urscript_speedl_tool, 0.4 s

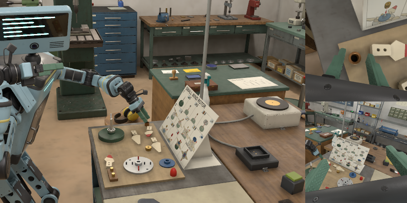R -337 385 1195, 78 7 62, 59 -42 -69, 110. L -12 879 1852, 58 80 -15, -26 0 -97, 40. Base. Camera 933, 1 38 92, 100 -3 0

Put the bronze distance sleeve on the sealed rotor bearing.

speedl(in_tool([0.000, 0.000, 0.000, 0.00, 0.00, 0.00]), a=5) # right
rq_move(0) # right
speedl(in_tool([-0.025, 0.000, 0.043, 0.00, 0.00, 0.00]), a=5) # left
rq_move(163) # left
set_base([0.000, 0.000, 0.000])
